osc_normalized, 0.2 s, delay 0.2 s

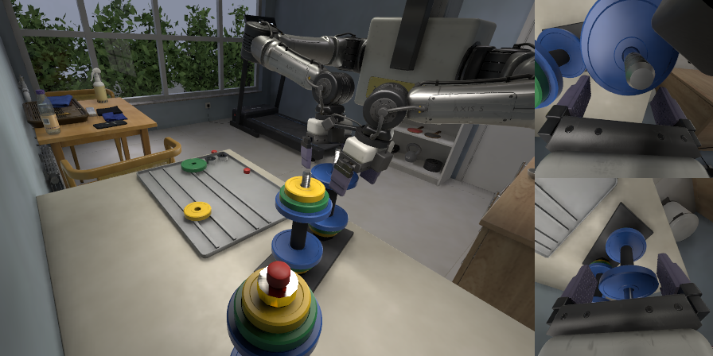R 456 35 200, 8 14 -99, -89 46 -1, 94. L 485 136 200, -1 -16 -99, -100 9 -1, 94. Base. Camera 977 397 479, -59 -65 -48, -76 65 6

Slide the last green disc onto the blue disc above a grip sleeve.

[0.002, -0.003, -0.003, 0.000, 0.000, 0.000, -1.00, 0.000, 0.000, 0.000, 0.000, 0.000, 0.000, -1.00, 0.000, 0.000, 0.000]
